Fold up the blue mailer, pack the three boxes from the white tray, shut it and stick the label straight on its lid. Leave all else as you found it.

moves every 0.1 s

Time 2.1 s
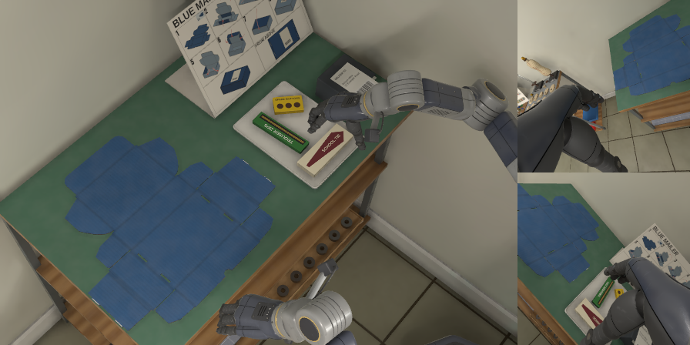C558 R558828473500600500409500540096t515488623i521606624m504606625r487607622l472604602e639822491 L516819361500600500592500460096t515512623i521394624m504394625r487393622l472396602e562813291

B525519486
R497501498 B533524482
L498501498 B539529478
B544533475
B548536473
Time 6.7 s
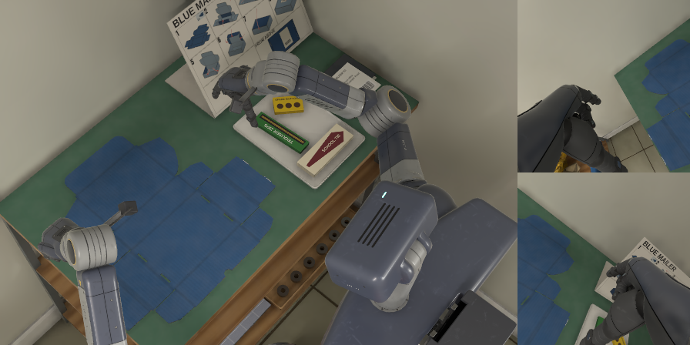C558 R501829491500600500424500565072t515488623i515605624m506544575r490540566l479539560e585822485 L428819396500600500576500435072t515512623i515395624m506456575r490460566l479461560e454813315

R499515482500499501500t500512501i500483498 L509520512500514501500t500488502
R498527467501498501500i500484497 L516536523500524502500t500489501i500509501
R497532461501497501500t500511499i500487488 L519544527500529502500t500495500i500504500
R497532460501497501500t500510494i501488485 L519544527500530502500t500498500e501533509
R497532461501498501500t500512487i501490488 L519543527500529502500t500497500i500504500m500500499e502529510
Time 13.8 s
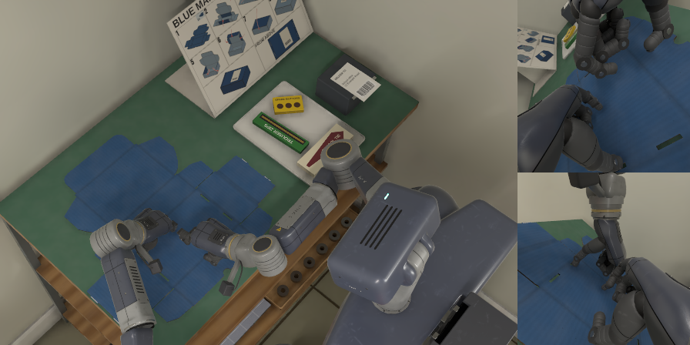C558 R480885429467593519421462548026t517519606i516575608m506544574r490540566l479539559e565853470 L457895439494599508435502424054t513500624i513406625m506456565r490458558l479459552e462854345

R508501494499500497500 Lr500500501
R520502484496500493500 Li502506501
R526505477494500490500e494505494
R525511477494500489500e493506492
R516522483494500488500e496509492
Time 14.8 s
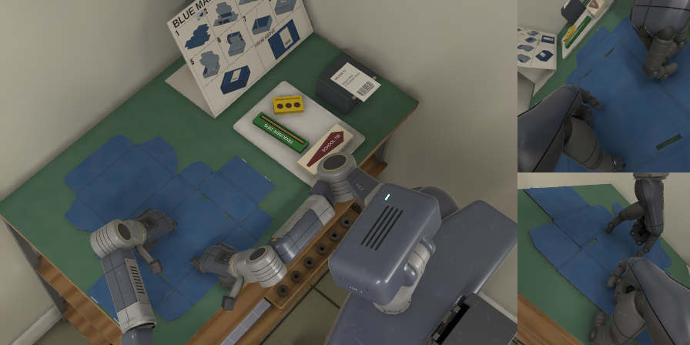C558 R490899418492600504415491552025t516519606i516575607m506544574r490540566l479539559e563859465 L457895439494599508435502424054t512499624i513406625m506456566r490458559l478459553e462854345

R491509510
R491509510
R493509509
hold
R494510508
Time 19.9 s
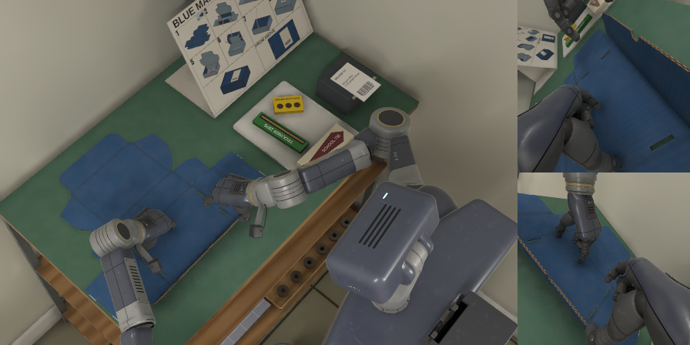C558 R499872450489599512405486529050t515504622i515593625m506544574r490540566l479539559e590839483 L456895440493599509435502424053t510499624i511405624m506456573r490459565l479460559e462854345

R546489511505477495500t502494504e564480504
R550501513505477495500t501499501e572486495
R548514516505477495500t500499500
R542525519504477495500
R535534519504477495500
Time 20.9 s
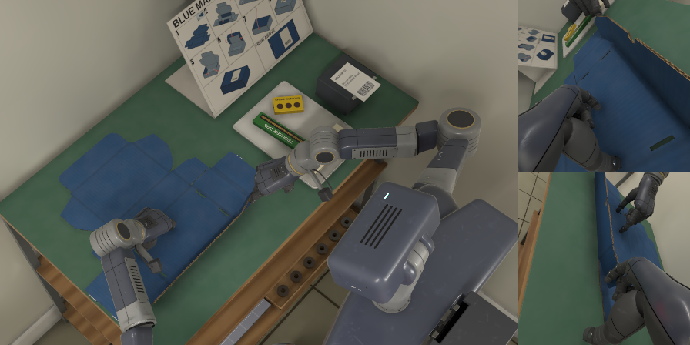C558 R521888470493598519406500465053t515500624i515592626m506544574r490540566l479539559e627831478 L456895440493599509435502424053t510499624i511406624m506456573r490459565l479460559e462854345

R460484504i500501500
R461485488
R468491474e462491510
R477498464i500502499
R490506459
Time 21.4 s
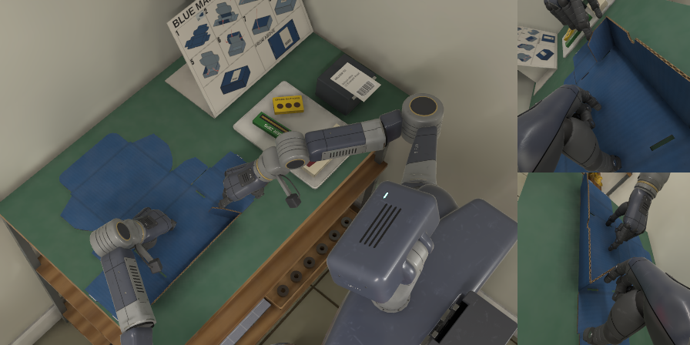C558 R504884460493598520406500466053t515500624i515593625m506544574r490540566l479539559e606828484 L456895440493599509435502424053t510499624i511406624m506456573r490459565l479460559e462854345

R502514458
R505513470i500502500
R503506486
R499495506
R496485523
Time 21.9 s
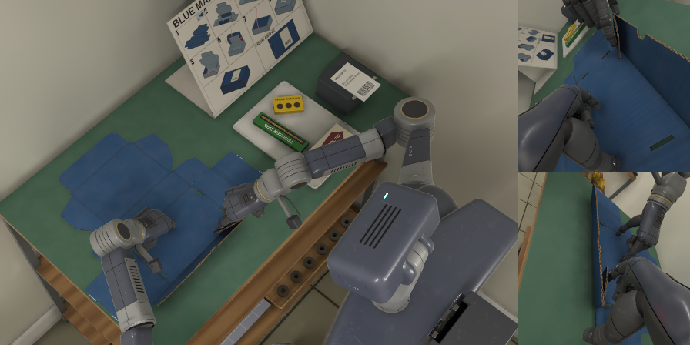C558 R505886452493598520406500466055t515500624i515595625m506544574r490540566l479539559e603831484 L456895440493599509435502424053t510499624i511406624m506456573r490459565l479460559e462854345

R484482527499495499500
R468487520498488498500i501499500
R457492513497484498500 L503506496
R454495511497483498500i500499500e453504497 L503492496
R456500509497483498500 L502471496498498500500e492485498
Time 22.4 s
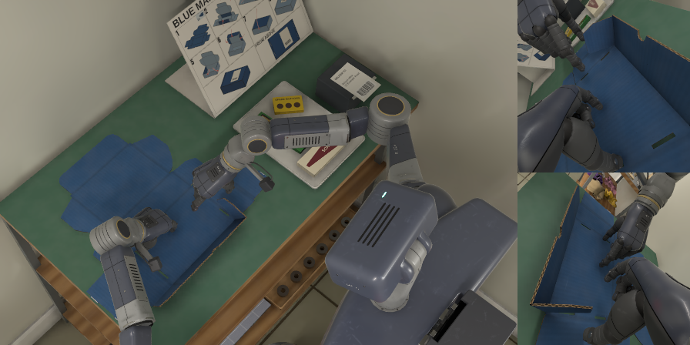C558 R485881462493599513417501444054t515500624i515594625m506544574r490540566l479539559e588829485 L457893439494600506435501424052t514499625i515407625m506456573r490459565l479460559e462853345

R459506508497483498500 L500448495500492502500e488477493
R467519504497483498500 L503445484501489503500t500501500i500499500m500500501r500500501l500501501e489481482
R477533502497483499500 L507454468501488502500i500499500
R488536501498487499500 L512471454501488502500
R497530501 L516486445501488502500
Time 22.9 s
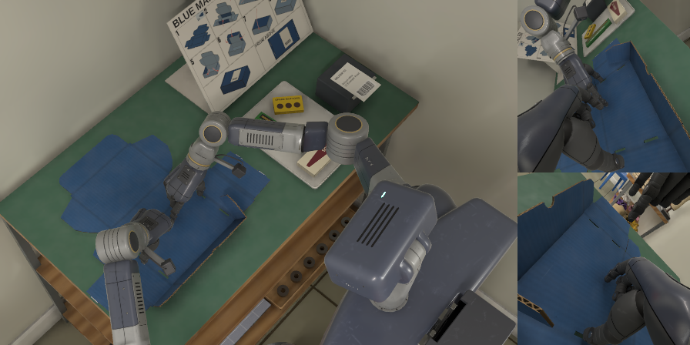C558 R472894464494600505436500423054t515500624i515594625m506544574r490540566l479539559e566838477 L459870423488599507452500412053t515499625i515406625m506456574r490459566l479461560e457847331

R500518500 L520499441500488502500e515518445
R503512501 L521507442500488502500e522520445
Rt500501501 L519517445500489502500e531525447
Ri502499501 L515525447500489502500e542531449
Rt501501501 L508533452500488502500e553534454
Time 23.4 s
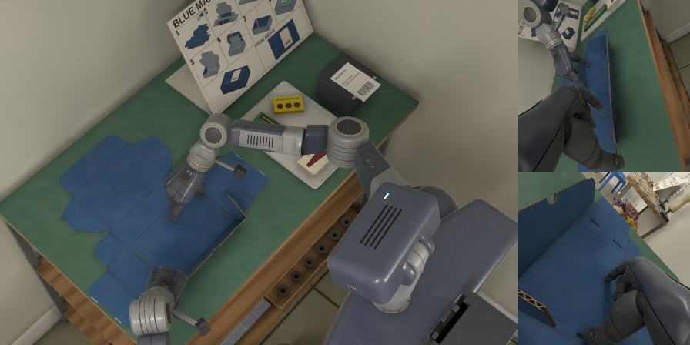C558 R472895464492600504436498423054t514500624i514594625m506544574r490540566l479539559e566840476 L468875395482598505471500404053t515499625i515406625m506456574r490459566l479461560e472860301

L499542458500488502500e561533462
Rt501501500 L486535480500492501500
L473519507500497500500
R501512501 L468503526
Ri502499501 L473489534
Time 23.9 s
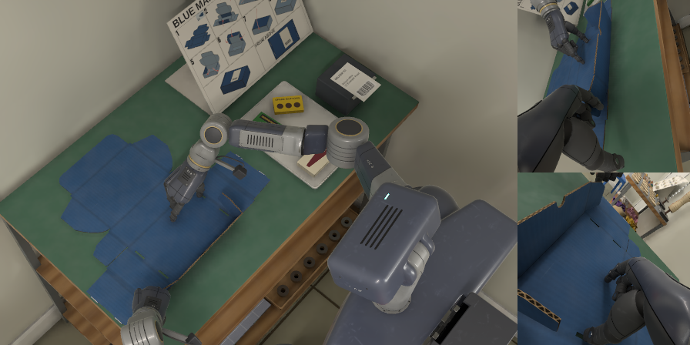C558 R471895464492600504436498423054t515500624i515593625m506544574r490540566l479539559e566840476 L457888392480598504483500402053t515499625i515407626m506456574r490459566l479461560e483868296

L488483538
L504484540i499499500
Rt501502500 L519490537e479491528
L530498530
L537507519
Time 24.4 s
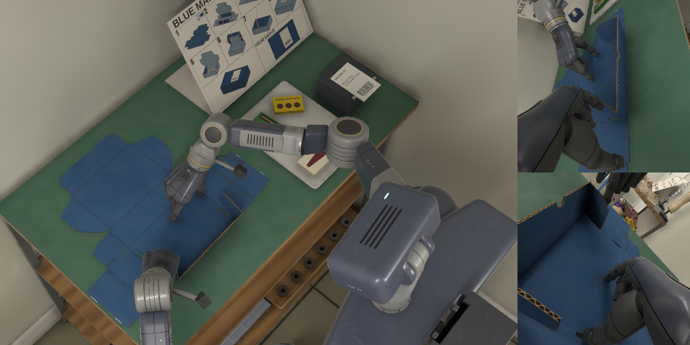C558 R471895464491600504436497423054t515500624i515593626m506544574r490540566l479539559e566840476 L465883410480598503483500401053t515499625i514408626m506456574r490459566l479461560e469862312

L540516508i500498500
Rt500502501 L530515502i500498499
Li501498499
L493495499500500500500
Ri501499500 L477483498
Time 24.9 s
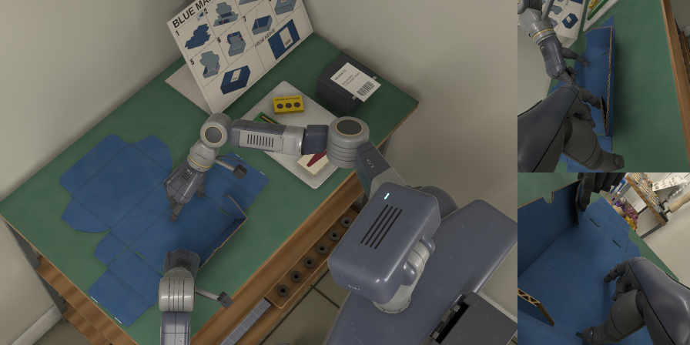C558 R471895464492600504436498423054t515500625i515593626m506544574r490540566l479539559e566840476 L472885411480598504483500401054t515499625i515405625m506456574r490459566l479461560e472866313

R501503501t500504500i500497500 L463479503499506499500
R499489502t500509501i500493501m500500498r500501498l500501498e496490501 L454480511498515497500i500501501
R500476509501500501500t500511500i500490501m500500497r500500497l501500497e502485505 L451481517499521496500
R505469516501500505500t500497500i500503500m500500501r500500501l500500501e511487508 L452479519499523496500
R510469521501500507500i500506499l500500502e516491509 L467483514500517497500i500501500
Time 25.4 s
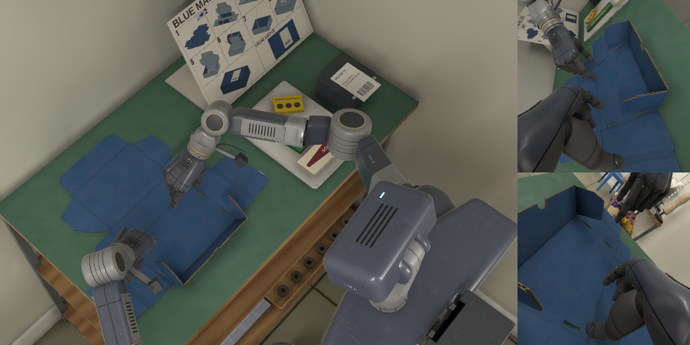C558 R472885469489599506436497423046t515506625i515590626m506544573r490540565l479539558e567835479 L447875419487599506454499411054t515499625i515406626m506456574r490459566l479461560e459851323

R510470522500500507500r500500502l500500502e515493507 L487491506501508499500
R508478517500500505500
hold
hold
R500500499
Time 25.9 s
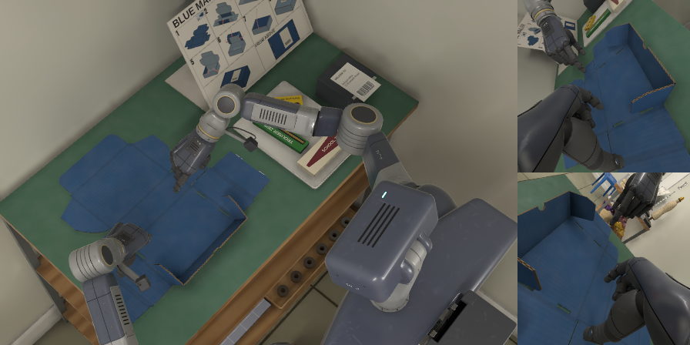C558 R474878475483598506436493423053t515501625i515593625m506544574r490540566l479539559e572833481 L446874419488599507450500413053t515499625i515407625m506456574r490459566l479461560e458849326

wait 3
R502499499
hold
R501499499 L501500500
hold
R501499499500500501500
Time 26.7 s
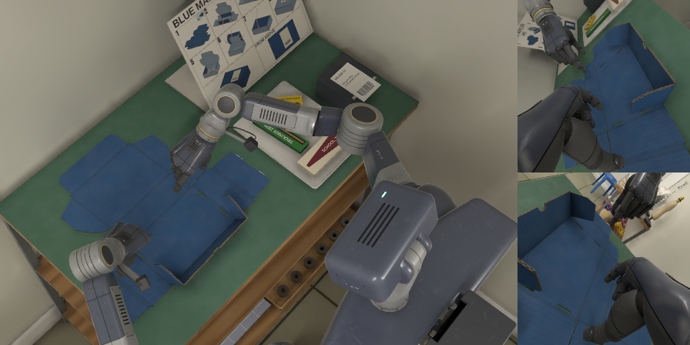C558 R474878475483598506436494423053t515501625i515593625m506544574r490540566l479539559e573833481 L446874420488599507450500413053t515499625i515407625m506456574r490459566l479461560e458849326

R503500503t500502499i500496498 L497501499t500497500i500504499
R509503520501500502500t500506496i500488487 L480506500502502501500t501493495i500512487
R515505536502501503500t500510489i501487483 L463511502505505503500t500490488i500512485
R518508542503500503500t500512483i501490485e512503502 L457514504505505504500t501488483i501510485
R516511540503500504500t501509486i501498494e506503502 L459517506505505504500t501490487i501503493
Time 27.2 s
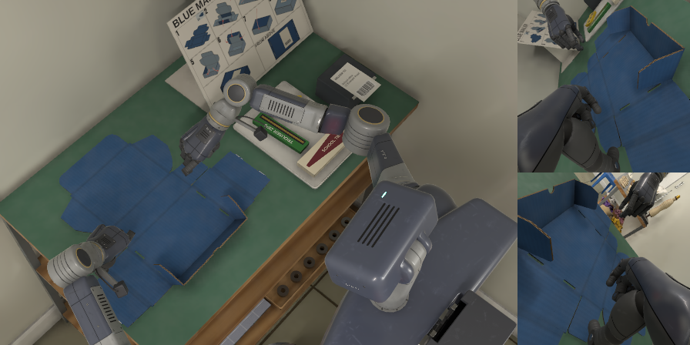C558 R479880487479597509436493423034t516512615i516578609m506544574r490540566l479539559e577835482 L433878421485598513446503416035t516488614i515421611m506456574r490459566l479461560e458849329

R508520533503500504500t500504492i500497498e499507498 L467524510506505504500t500495493i501503497
R499530523503500503500t500503497i500498500 L478532515506505504500t500497497i500502499
R488536507504500503500t500501500i501496499 L491538519505505504500t500498499i501504499m500500499r500500499l500500499
R483536496503500504500t500505500i501494499m500500497r500501498l500500498 L500537520505505504500t500496499i501505499m500500497r500500497l500500498
R489529493t500501500i500501500m500499500r500501500l501500500 L504529513504503502500t500499500i500500501m500501500r500501500l500499500e506509512
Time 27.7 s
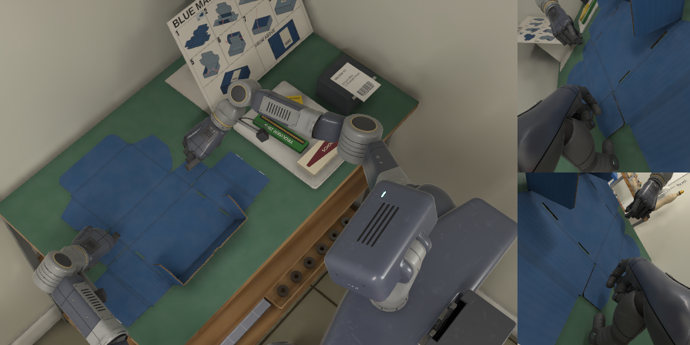C558 R477896497472595513437493423025t516518607i517573607m506544574r490540565l479539559e573842479 L422896430481595524438507422025t516481606i517427607m506456573r490459565l479461559e460853340

R496519494500500502500i499502501r500500501l500500501 L504518506t500501500i499498501m500500501r500500501l500500501
R497508493 L506508504501500500500m500500502
R495508491i500502501 L508507507
R492508490t503499501 L507507509i500497501
R493507491498500501500 L506506508501500498500
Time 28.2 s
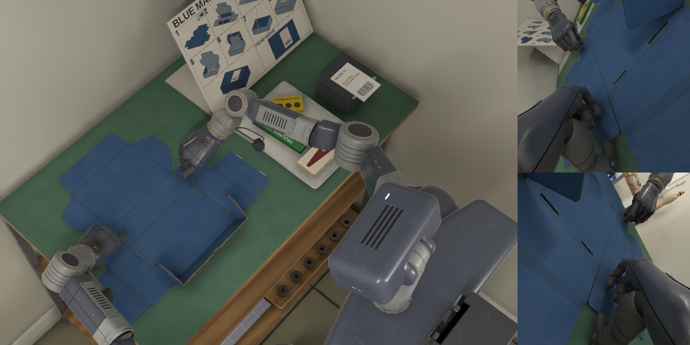C558 R474899495470594514437492423025t514519606i517574607m506543574r490540566l478539560e571844477 L424899433481595526437508423026t515482606i516426607m506456574r490460566l478461560e461854342

R496504494492500505500t504500500i500503501 L505503505507500493500t502500501
R497501495486499510500 L504500504513501489500t502499500
R498497496483499512500i499500500 L503497503515501487500i500501500
R499495495483499513500t503503500i500499500 L504494502516501487500t502497499
R499491495483499513500t503503499 L504491502517501487500t502496499
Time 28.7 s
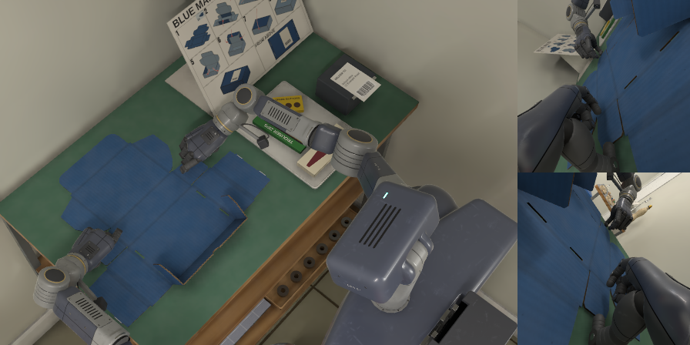C558 R473896495456590496440467427029t516516607i516576608m506543574r490540566l478539560e571849475 L424896434496590544441533427029t516484607i516424608m506456574r490460566l478461560e463857342

R499489494485499512500t502504499 L504489502515501488500
R499492493490499508500t502505498 L506491502510500492500t501495498
R498495492t502506498 L507495503t501494498
hold
Rt502507498 Lt501494498
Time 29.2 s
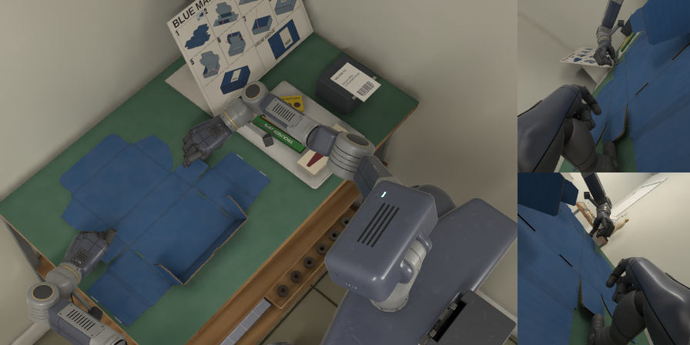C558 R474893495447583484444451433028t517516607i517576608m506543574r490540566l478539560e569850474 L424893434505583556446549432028t517483607i516425608m506456574r490460566l478461560e464859342

Lt501494498
R496497491 L507498505
R494489489498500502500t502507498e501498502 L509490507502501498500t502494498
R492480486497500503500 L511481510503501497500
R487477480500499500500t501507498 L516478516499501500500e498496502
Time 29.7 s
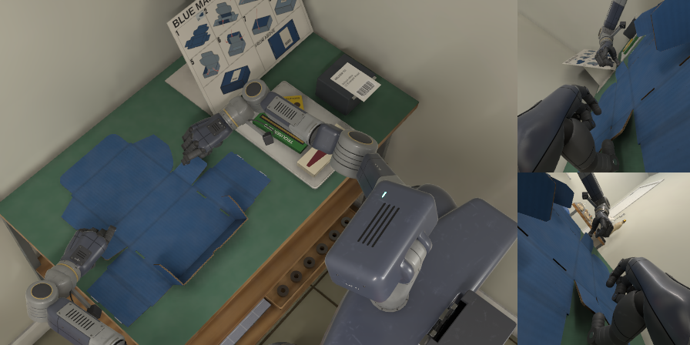C558 R473889494445582483445450434026t517518606i517576608m506543574r490540566l478539560e572849475 L425888435506581558446552433025t516480605i516425608m506456574r490460566l478461560e464858342

R482482474504499496500 L521484522494501504500t502496499e497495502
R477492467507499494500 L525493528492501506500t502499501
R474501464507499493500 L527501532492500506500t503501502
R472513463t504497503 L529512535495500502500t504504503
R473517466499501501500t502496503 L527521534500500498500t503507503
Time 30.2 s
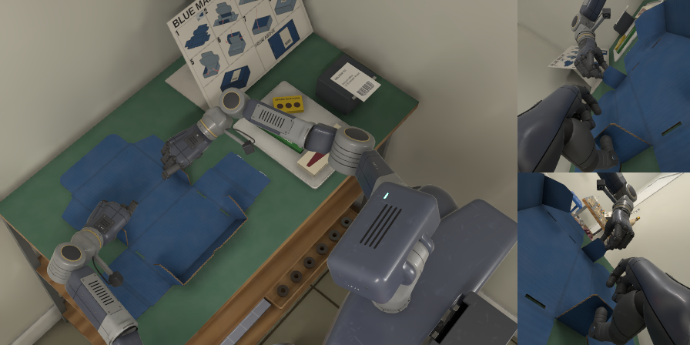C558 R461885479454588491442462428021t518524605i517576608m506543574r490540566l478539560e568847474 L436885448500588548442538428022t517477605i516425608m506456574r490460566l478461560e464856346

R480521471496501505500t500496502 L523522527505500496500t501505502
R486527477494500506500t499496501e485517483 L520527518507500496500
R493521487494500505500 L512520510507500496500t500502501
R498505494496500504500t499497501 L505505503505500497500t499502501
R505490505 L497490494501500499500t500501500e495495494
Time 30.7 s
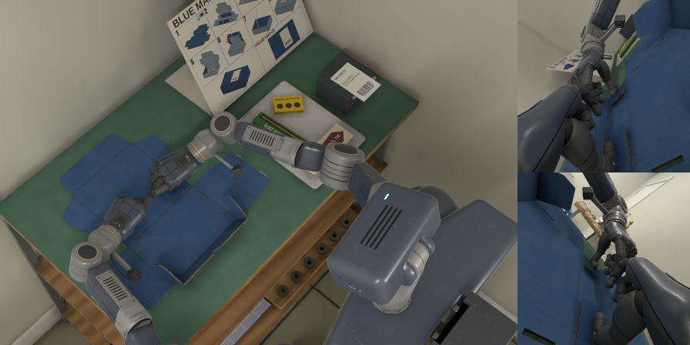C558 R455893471446583485444452432025t515518607i517574608m506543574r490540566l478539560e564854469 L444893457505583556445549432027t516483607i516426608m506456574r490460566l478461560e469862352

R513472517501499499500t502499500 L487472484498500501500t501500500e488488486
R513472517502500498500 L487471484t501500499e490490489
R508486504t500501500 L498486491t500499499
R503497499500500500500t500501500 L502497497
Lt499499500
